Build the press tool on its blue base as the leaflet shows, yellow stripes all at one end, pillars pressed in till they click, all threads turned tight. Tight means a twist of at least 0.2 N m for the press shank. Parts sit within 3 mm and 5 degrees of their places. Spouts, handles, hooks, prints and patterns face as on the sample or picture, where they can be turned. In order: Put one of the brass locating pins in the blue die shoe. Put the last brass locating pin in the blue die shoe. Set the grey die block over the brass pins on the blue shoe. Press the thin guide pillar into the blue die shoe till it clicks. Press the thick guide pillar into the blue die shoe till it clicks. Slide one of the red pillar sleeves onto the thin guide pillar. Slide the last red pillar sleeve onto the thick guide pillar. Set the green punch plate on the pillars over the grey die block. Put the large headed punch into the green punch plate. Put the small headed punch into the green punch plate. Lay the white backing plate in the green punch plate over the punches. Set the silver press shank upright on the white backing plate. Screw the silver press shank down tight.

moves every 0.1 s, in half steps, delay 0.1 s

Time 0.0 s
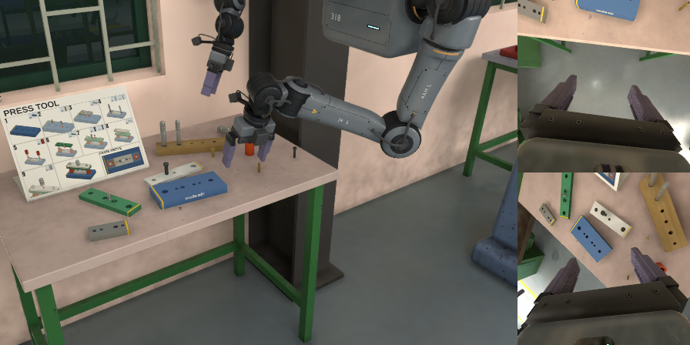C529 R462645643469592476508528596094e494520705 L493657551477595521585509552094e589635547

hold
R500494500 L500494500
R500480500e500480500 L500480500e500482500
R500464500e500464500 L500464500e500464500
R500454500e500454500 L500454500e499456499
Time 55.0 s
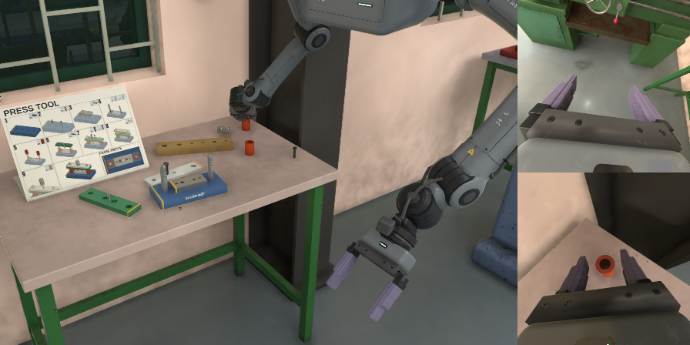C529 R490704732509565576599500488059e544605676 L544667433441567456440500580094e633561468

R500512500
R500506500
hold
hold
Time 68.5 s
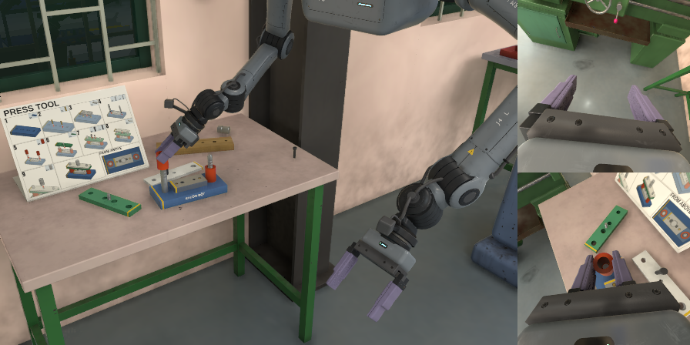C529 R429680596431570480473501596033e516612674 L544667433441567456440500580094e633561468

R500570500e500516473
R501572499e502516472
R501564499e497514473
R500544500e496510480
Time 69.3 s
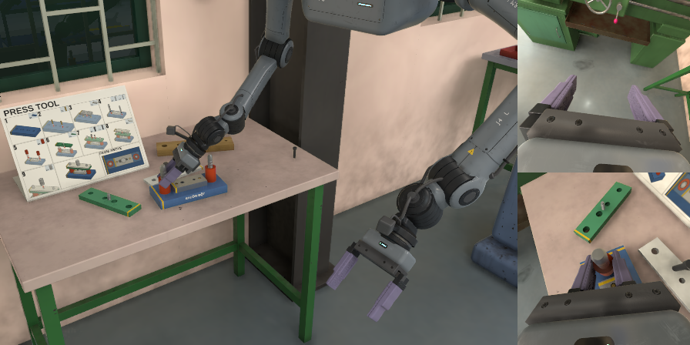C529 R429699596431570481473501596033e516616666 L544667433441567456440500580094e633561468

hold
R500500500
hold
hold
hold
R500500500500500500512
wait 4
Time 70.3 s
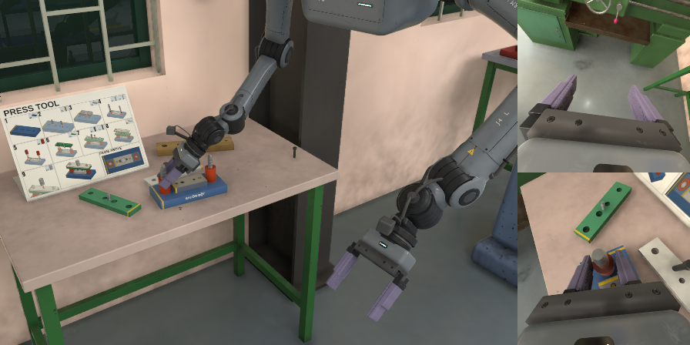C529 R429699596431570480473501596045e516616666 L544667433441567456440500580094e633561468

hold
R500492500
R497474500
R487456499501506496533
R466442496502518489500
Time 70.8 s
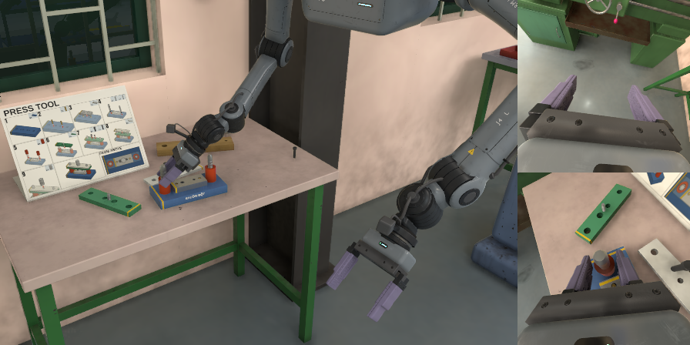C529 R429696596431570480473501596045e516615667 L544667433441567456440500580094e633561468

R442450490502532483500
R423484486503542476500e456534411
R413518485502548472500e441534381
R412536484499550472500e428522372
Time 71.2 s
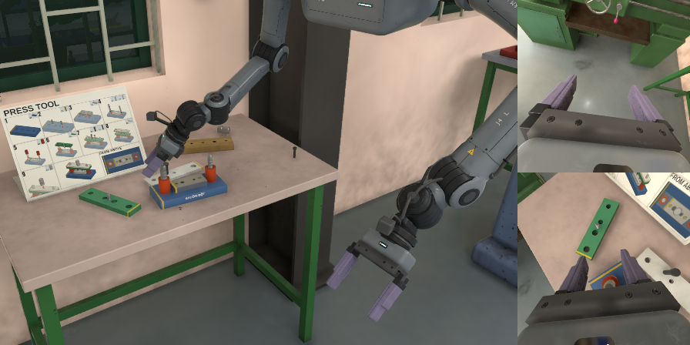C529 R417688594438578496495501600067e510619658 L544667433441567456440500580094e633561468

R414542484496548472500e418504371
R417542487493546472500e410486374
R426536486493542475500e406470387
R444528487495532482500
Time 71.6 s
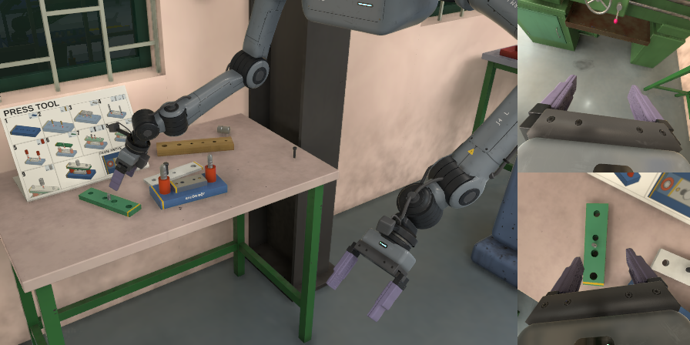C529 R395698591462591514536501593078e487618623 L544667433441567456440500580094e633561468

R466518493495522490500
R487510499497510494500
hold
hold
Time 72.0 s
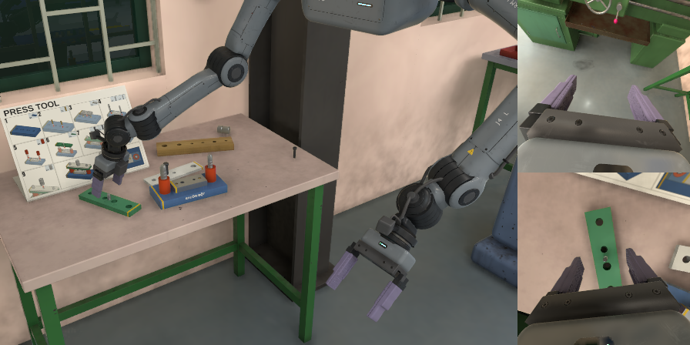C529 R389701589471594516548500587078e479614616 L544667433441567456440500580094e633561468

hold
R499520501
R499540501501500501500
R500544500
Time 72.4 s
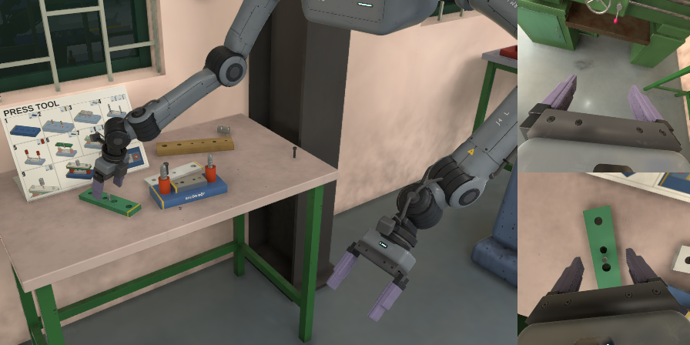C529 R389706589471594517548500588078e477613614 L544667433441567456440500580094e633561468

R500540500
R500526500
R500512500
R500506500
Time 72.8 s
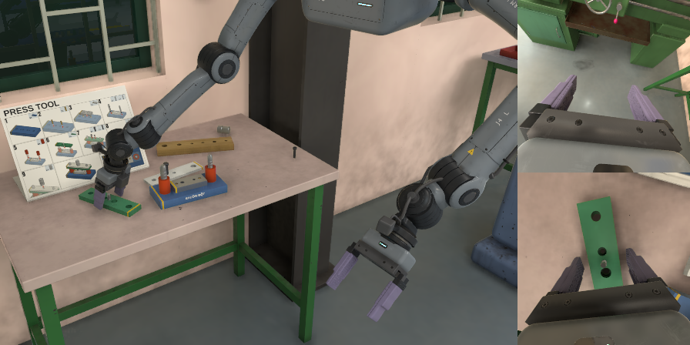C529 R389712589470594517548500588078e473610611 L544667433441567456440500580094e633561468

hold
hold
R500500500500500500463
hold
hold
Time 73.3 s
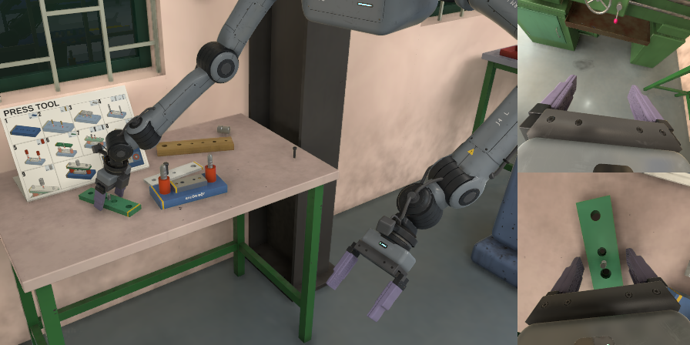C529 R389712589470594517548500588078e473610611 L544667433441567456440500580094e633561468

hold
hold
hold
hold
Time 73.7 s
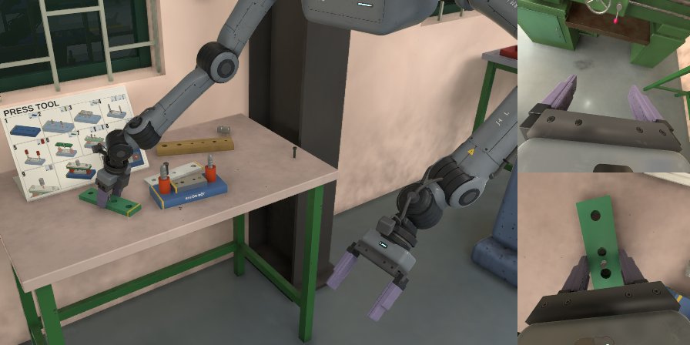C529 R389712589470594517548500588054e473610611 L544667433441567456440500580094e633561468

hold
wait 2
R500494500e503498500 L500496500
R500482500e503484500 L500482500e500482500
R497462500e503468500 L500466500e500466500
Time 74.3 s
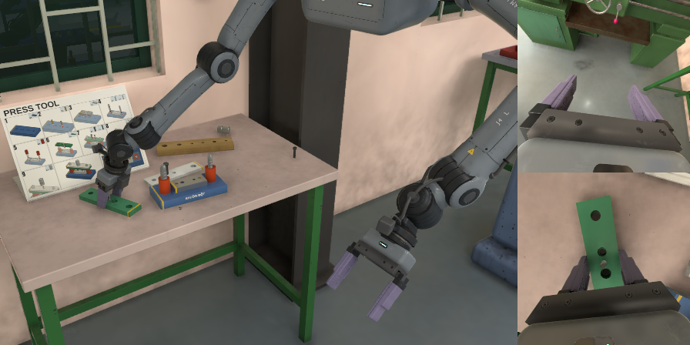C529 R389712589470594517548500588054e473610611 L544667433441567456440500580094e633560468

R490442496e507464504 L499454499e503456500
R490436496e513468509 L496448499e506454500
R499440499e515472511 L497456500e503458500
R500448500e510468507 L499464501e499462501
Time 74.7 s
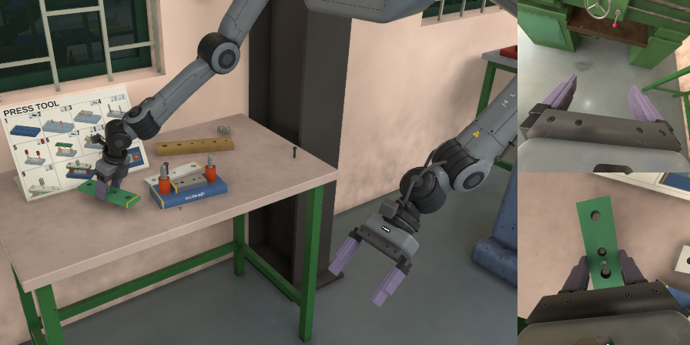C529 R389701589471594517548500588054e475601612 L545656432441567456440500580094e634549468

R496460499e499458499 L497472500e494466500
R494476497e493466493 L496484499e493480499
Le497492500
hold
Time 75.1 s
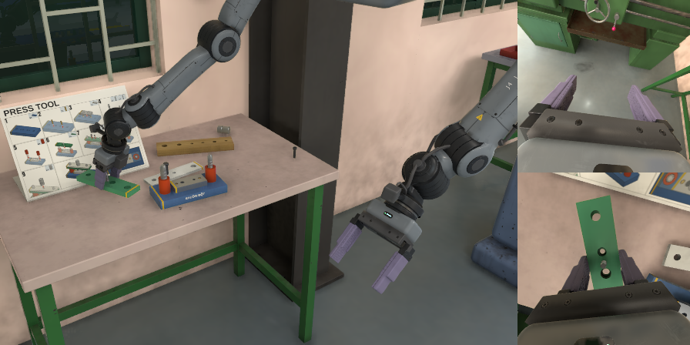C529 R389695589470594517548500588054e474594611 L544651432441567456440500580094e633544468

hold
hold
hold
R496492499e495500509
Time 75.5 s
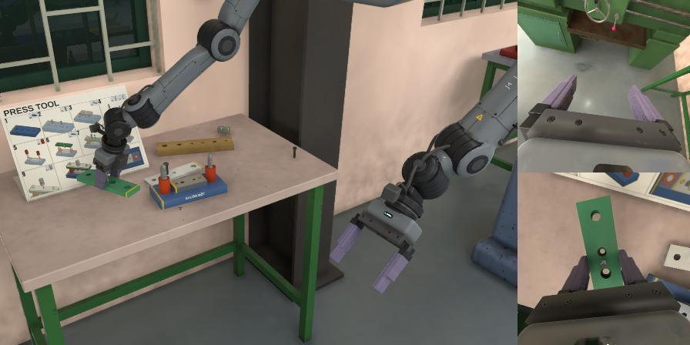C529 R390696589471594517548500588054e474594611 L544651433441567456440500580094e633544468

Re491500522
Re491502527
Re487504537
Re481500548
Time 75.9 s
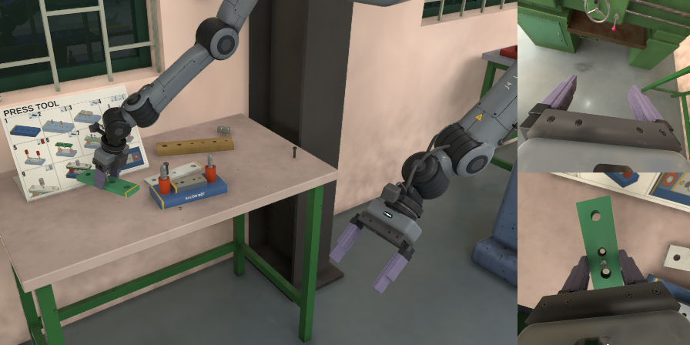C529 R389695589471594517548500587054e473593612 L544651433441567456440500580094e633544468

Re473496556
Re465492562
Re458488570
Re445480572
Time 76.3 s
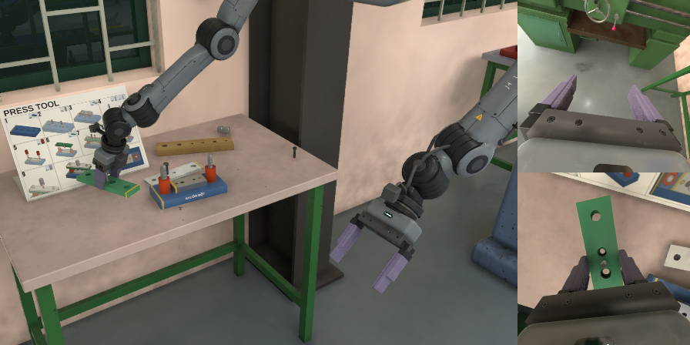C529 R388695587469594515548502588054e471593615 L545651433441567456440500580094e633544468

Re453478552 L496500502
Re463478523
Re458472508
Re448462504
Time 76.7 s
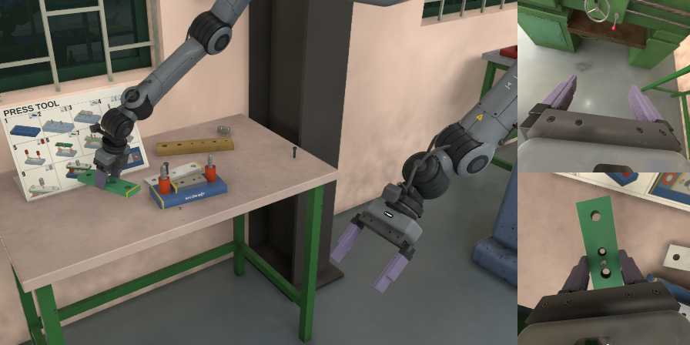C529 R390696589471594517548500588054e468591620 L545651433441567456440500580094e633544468

Re438454500
Re429446495
R499494499e420438487
Re416430480
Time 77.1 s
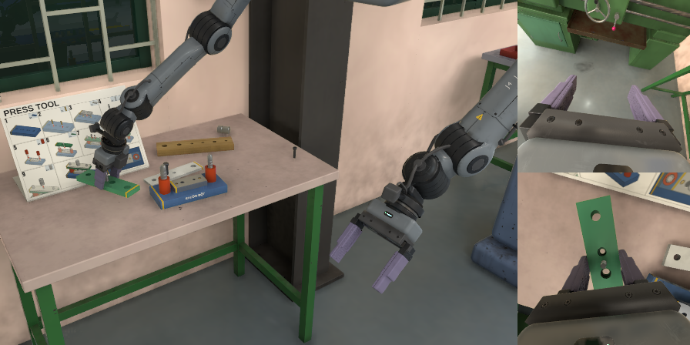C529 R389696586469594515546502589054e465589619 L545651433441567456440500580094e633544468

Re434440475
Re461462478
Re480476471
Re485476457
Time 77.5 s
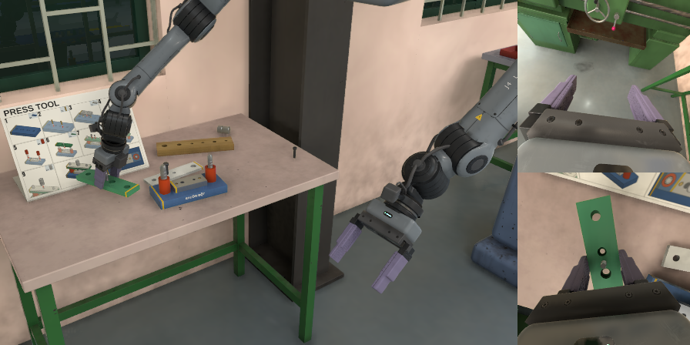C529 R389696590471594517548499587054e457582617 L544651433441567456440500580094e633544468

Re485472445
Re486468433
Re489468420
R494488497499502501500e480462422
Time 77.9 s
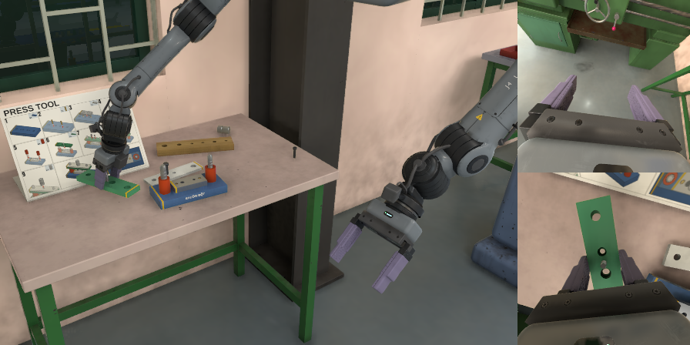C529 R390696589471594517548499588054e457582617 L545651433441567456440500580094e633544468

R501472499499508501500e456446457
R501446514503516500500e441440505
R510436545507536498500e440448545
R542448552506556500500
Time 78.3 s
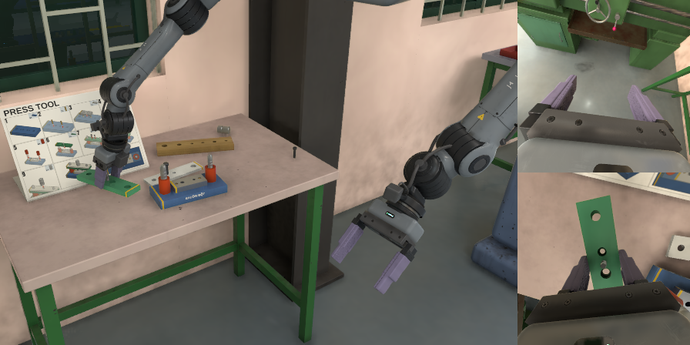C529 R392689589472594519558500581054e449573616 L544651432440567456440500580094e633544468

R565464527500564500500
R564468513500566500500
R559466516500566500500
R560468523500566500500e497502521
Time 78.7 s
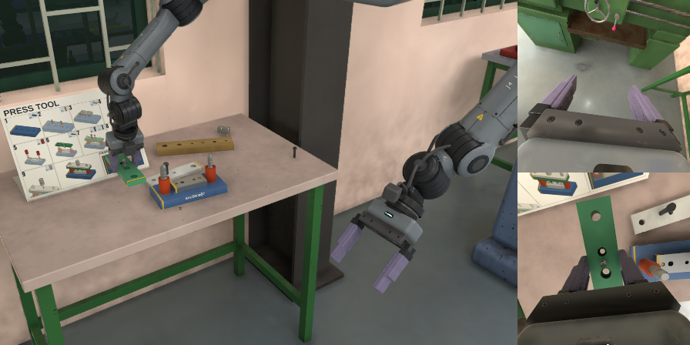C529 R406683594485594530590500543054e448573624 L545651433441567456440500580094e633544468

R563470523500568500500e498502523
R563470520500568500500e501504525
R562468519501566501500e504506531
R562468521501566501500e499500537
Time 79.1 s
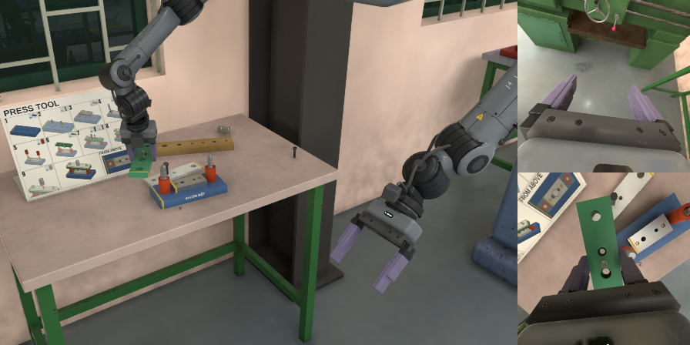C529 R421678598502594533600501492054e448574630 L545651433441567456440500580094e633544468

R563468520500566500500e491488543
R563468520501568499500e492486547
R563470520501568499500e497486554
R563472520500566500500e496478561
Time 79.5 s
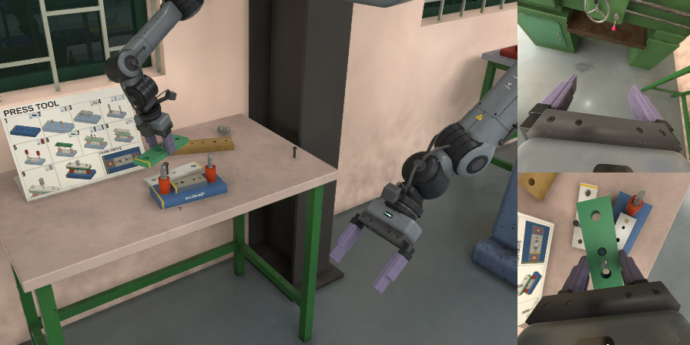C529 R435673602518594527582501443054e447571640 L545651433441567456440500580094e633544468

R559486519500564500500e494474554
R556508516500560497500e498480544
R543528512500544497500e504500522
R522538506500520500500e509514502
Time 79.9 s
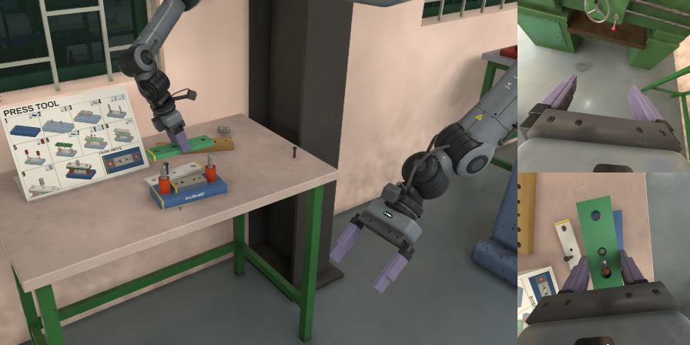C529 R447676606528594517551500414054e447568650 L545651433441567456440500580094e633544468

R504530501500506500500e507514490
Re501504493
hold
hold
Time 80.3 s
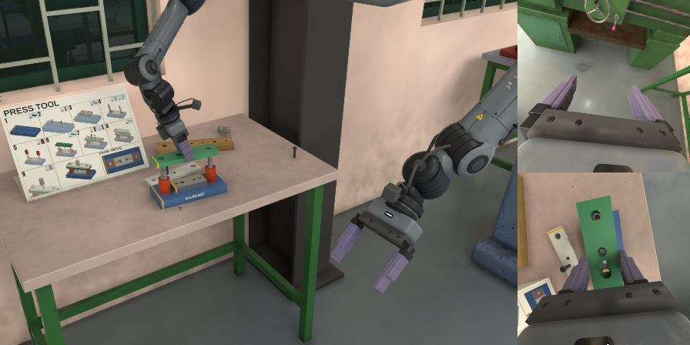C529 R448680606529594516548500412054e449570649 L545651433441567456440500580094e633544468

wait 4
R496492499
hold
hold
hold
R503502500500500497500
R506512503
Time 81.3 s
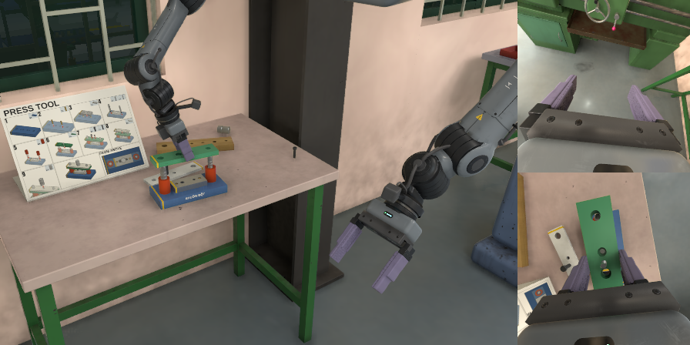C529 R448681606529594516548500412054e449571648 L545651433441567456440500580094e633544468

R504520501
R499522501
R497528500
R497534500
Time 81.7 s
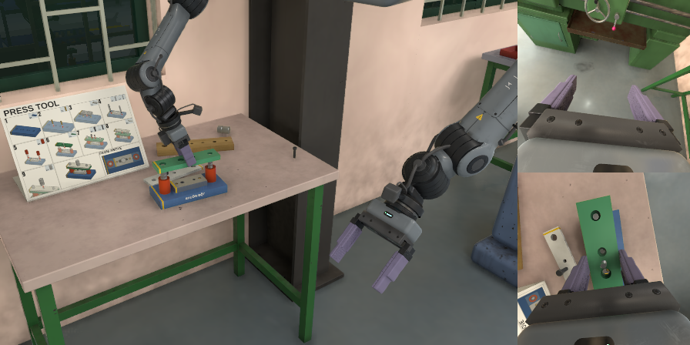C529 R449687606530594516548499412054e451574645 L545651433441567456440500580094e633544468

R499528499
R499516499
R497504500
hold
